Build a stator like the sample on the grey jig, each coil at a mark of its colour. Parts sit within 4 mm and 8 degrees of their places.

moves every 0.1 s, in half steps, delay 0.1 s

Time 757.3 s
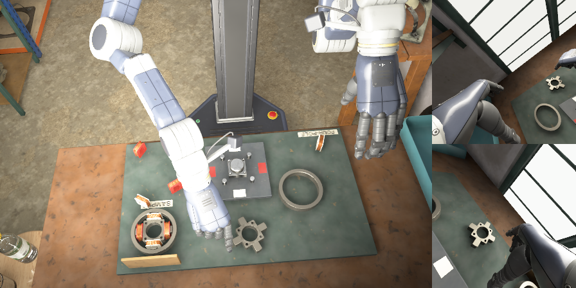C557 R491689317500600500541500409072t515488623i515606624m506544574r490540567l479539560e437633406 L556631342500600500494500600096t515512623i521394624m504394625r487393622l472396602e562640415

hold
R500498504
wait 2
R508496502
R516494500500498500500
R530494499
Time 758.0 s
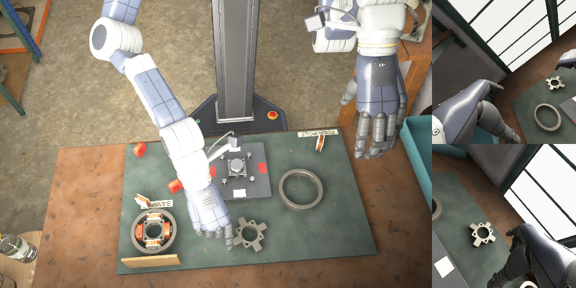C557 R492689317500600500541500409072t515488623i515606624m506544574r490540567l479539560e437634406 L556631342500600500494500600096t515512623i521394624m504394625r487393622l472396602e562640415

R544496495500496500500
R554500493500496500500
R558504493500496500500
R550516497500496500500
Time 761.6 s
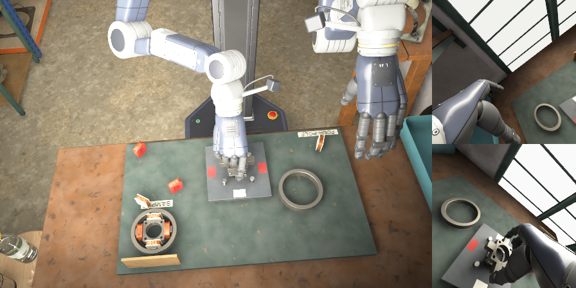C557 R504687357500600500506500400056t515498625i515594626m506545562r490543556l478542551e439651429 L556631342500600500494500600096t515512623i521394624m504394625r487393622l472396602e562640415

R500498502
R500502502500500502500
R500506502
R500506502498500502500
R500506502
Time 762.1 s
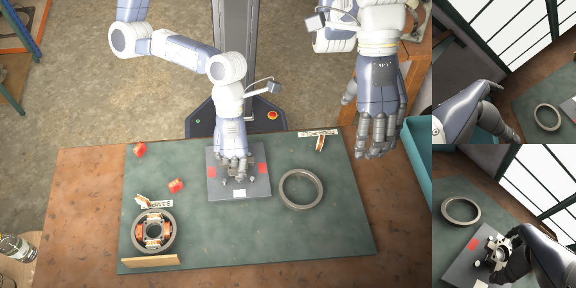C557 R504689357499600500506500400056t515498625i515594626m506545562r490543556l478542551e439651428 L556631342500600500494500600096t515512623i521394624m504394625r487393622l472396602e562641415

R500506502
R500506502
R498506502
R498506502
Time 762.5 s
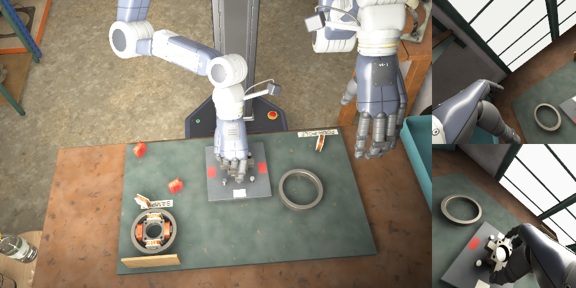C557 R504691357499600499506499400056t515498625i515594626m506545562r490543556l478542551e439652429 L556631342500600500494500600096t515512623i521394624m504394625r487393622l472396602e562641415

R500506502
R500504502
hold
hold
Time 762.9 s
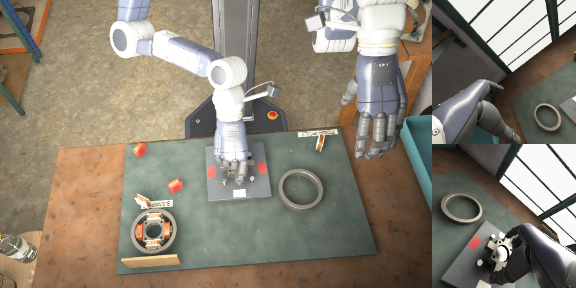C557 R504692357499600499506499400056t515498625i515594626m506545562r490543556l478542551e439652430 L556631342500600500494500600096t515512623i521394624m504394625r487393622l472396602e562640415

R500502502t501528500i502472500
R500504502t500509501i500491501
Rt500499500i500501500
Rt500498500i500502500
Rt500498500i500503500
Rt500498500i500503500
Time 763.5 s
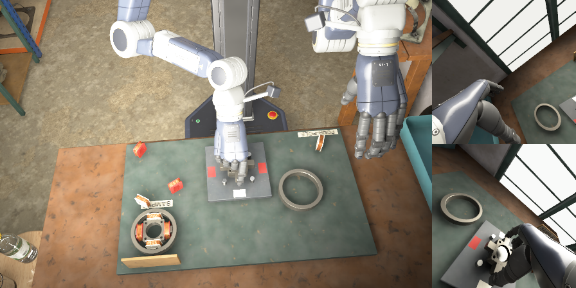C557 R504692357499600499506499400061t515495624i515597625m506545562r490543556l478542551e439652430 L556632342500600500494500600096t515512623i521394624m504394625r487393622l472396602e562641415

Rt500494499i500507499m500499505r500498504l500499504
Rm500498507l500499503
Rt500497499m500499509r500498506l501498506
R500492502m500500506l500499503
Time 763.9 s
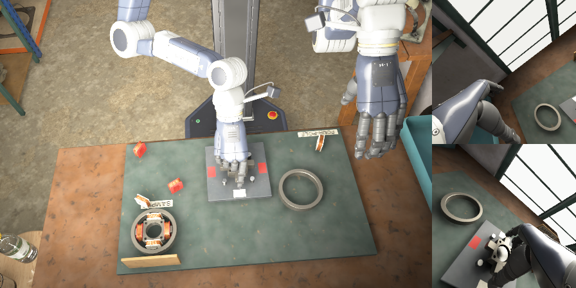C557 R504693357499600499506499400070t515489623i515604624m506543568r490541559l478540554e439652430 L556631342500600500494500600096t515512623i521394624m504394625r487393622l472396602e562641415

R498480502500498500500m500500504r500500504l500500503
R498470502m500500502r500500502l500500502
R496464502500500500500t500502501m500500502r500500503l501499503
R486470506500504500500t500514501i500492501e490496494
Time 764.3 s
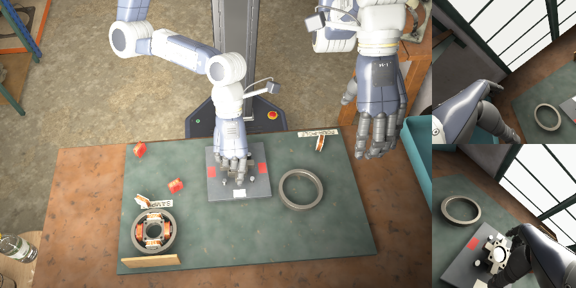C557 R503688357499600499506499400070t515489623i515604624m506543573r490541564l478539558e439652429 L556631342500600500494500600096t515512623i521394624m504394625r487393622l472396602e562640415

R470484509500508500500t500516501i500489501l501500501e486502512
R448496515500514500500i500486500e485512538
R430500521500518500500t500510500i500488500e487518558
R418498523500520500500t500512500i500487500e493520570
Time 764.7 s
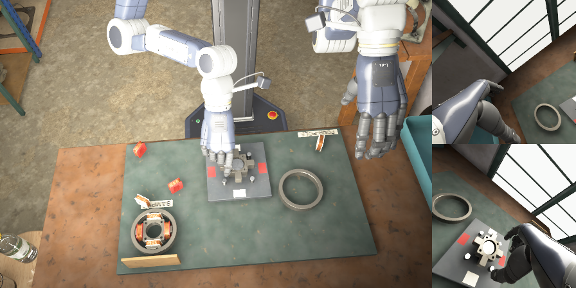C557 R495685359499600499498499400047t515505624i515590625m506543575r490541566l479539560e437653433 L556631342500600500494500600096t515512623i521394624m504394625r487393622l472396602e562640415

R410498524502522500500t500507500i500494500e501520576
R408500524502524500500t500504500i500495500e511520576
R408500524500524500500t500502500i500496500e523518574
R408500524500524500500e523512568
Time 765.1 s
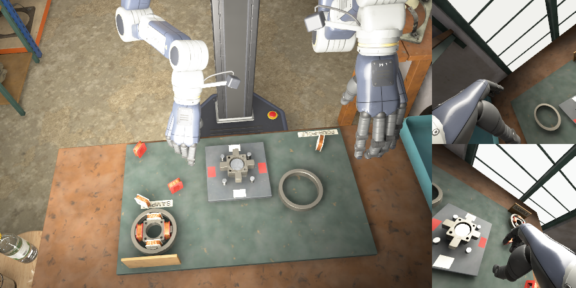C557 R475685364500600500481500402033t515514625i515580625m506543575r490541566l479539560e437657451 L556631342500600500494500600096t515512623i521394624m504394625r487393622l472396602e562641415

R408498524500524500500t500502500i500496500e491498548
R406500526502524500500t501511498i501488498m500500497r500500498l500500498e465490533
R403502528502524500500t500504500i500496500m500500499r500499500l500500499e453486529
R414500525500522500500t500498500i499504500m500500501r500500501l500500501e438476523
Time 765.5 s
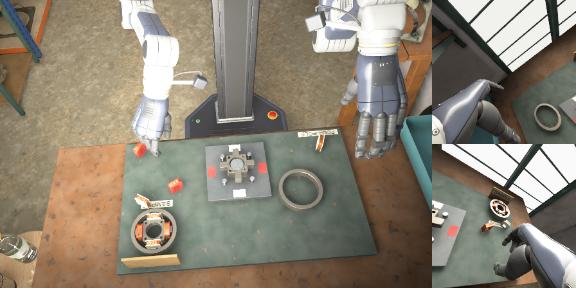C557 R454685369500600500463500407021t515521624i516571624m506543573r490541565l479539559e436658463 L556631342500600500494500600096t515512623i521394624m504394625r487393622l472396602e562640415

R428500521500518502500i499507501l500500501e428468513
R448502515502514500500e442472507
R468508511502508500500e464480503
R484508506500504500500e480490502
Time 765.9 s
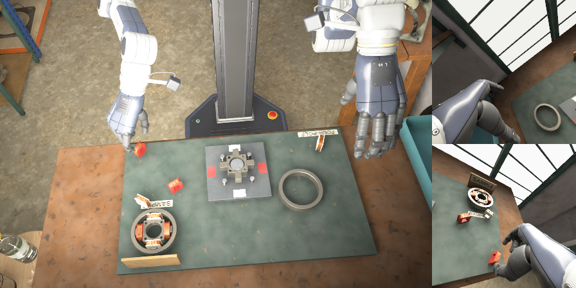C557 R440686373501600500452500412029t515516624i515577625m506543575r490541566l478539560e422652467 L556631342500600500494500600096t515512623i521394624m504394625r487393622l472396602e562640415

R494502504
hold
R502498502
hold
R502502502
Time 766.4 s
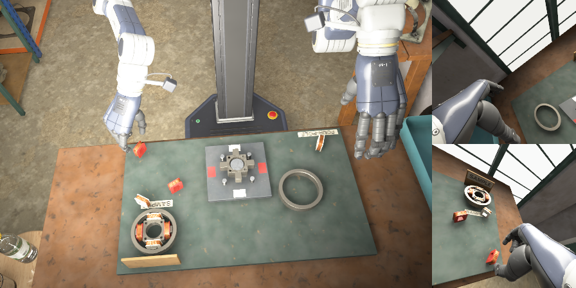C557 R438687373500600500451500413029t515516624i515577625m506543575r490541566l478539560e420650468 L556631342500600500494500600096t515512623i521394624m504394625r487393622l472396602e562641415

R500508502e490494496
R500518502500502500500e480486494
R502528504e474484492
R502534504e472484490
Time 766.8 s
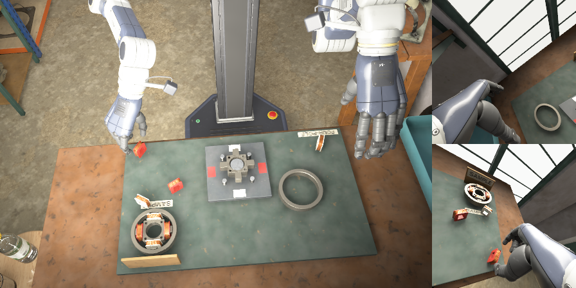C557 R438690373500600500450501413029t515516624i515577625m506543575r490541566l478539560e417649468 L556631342500600500494500600096t515512623i521394624m504394625r487393622l472396602e562640415

R502534504500502502500t500502500i500499500e474482488
R502528502t500510500i500491500e484486488
R502518502t500513500i500488500e494496496
R502510504t500511500i500488500
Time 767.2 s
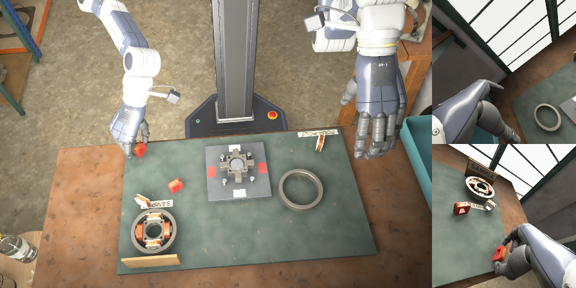C557 R438697374500600500450500414021t515522624i515572626m506543575r490541566l478539560e412645465 L556631342500600500494500600096t515512623i521394624m504394625r487393622l472396602e562640415

Rt500501499i500497499m500500499r500500499
Rt501508498i502489497m500500497r500500498l501500498
R500502502t502517495i503481494r500500497
Rt502520494i503480494m500500497r500500497l501500497
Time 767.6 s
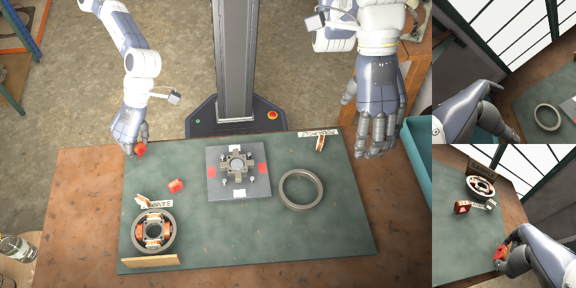C557 R438698374499600500450500414017t515524624i515569625m506543573r490540565l479539558e412645466 L556631342500600500494500600096t515512623i521394624m504394625r487393622l472396602e562640415

Rt502522494i503479494m500500497r500500497
Rt502521494m500500497r500500497l501500497
R508494500m500500497r500500497
R516484496500496500500m500500497r500500497l500500498
R532468491500488500500m500500497r500501497l500500498
